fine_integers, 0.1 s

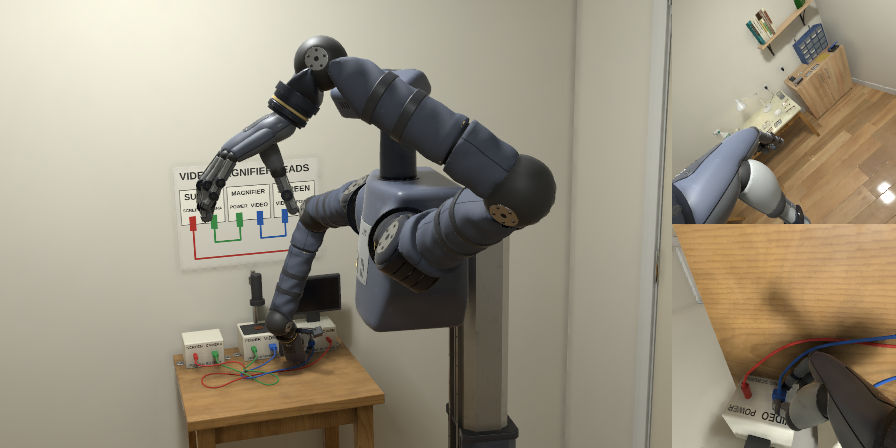R 178 -711 40, -45 -89 -10, 10 6 -99, 0, tips 16 36 124, 16 56 126, 7 45 63, -10 43 56, -22 42 51. L 337 403 658, 0 0 -100, -100 0 0, 96, tips 15 12 123, 21 -106 124, 4 -106 125, -13 -107 122, -28 -104 102. Base. Camera 348 1544 880, -11 -97 -21, -99 12 -3
17799,-71110,4007,-5681,-20714,18976,0,1582,3591,12366,1647,5617,12571,666,4485,6301,-980,4307,5588,-2175,4152,5113,33706,40296,65814,-22221,22202,-13,9600,1501,1198,12309,2112,-10565,12424,398,-10618,12530,-1256,-10691,12154,-2816,-10436,10223,0,0,0

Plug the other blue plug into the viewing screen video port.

17798,-70811,4004,-5743,-20660,19103,0,1890,6476,11061,2199,2596,10966,661,4428,6354,-1026,4272,5592,-2126,4112,5163,33716,40204,65842,-22222,22191,-7,9600,1501,1197,12309,2112,-10565,12424,398,-10618,12530,-1256,-10691,12154,-2816,-10436,10223,-7,-1,-1
